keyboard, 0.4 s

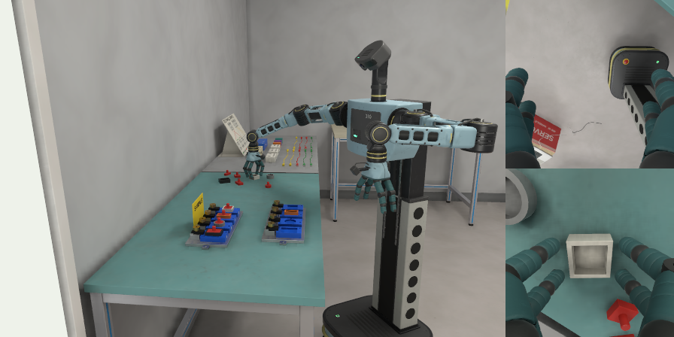R -8 594 2167, 1 100 0, -75 0 -66, 54, tips 18 -35 131, 19 35 131, -19 35 131, -19 -35 131. L 371 421 1170, 0 100 0, -37 0 93, 112, tips 19 66 131, 19 -66 131, -19 -66 131, -19 66 131. Base. Camera 621, -1 25 97, 100 3 0

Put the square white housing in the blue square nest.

R> f1 x15 thumb 0 12 0 index 0 -13 0 middle 0 -12 0 ring 0 13 0
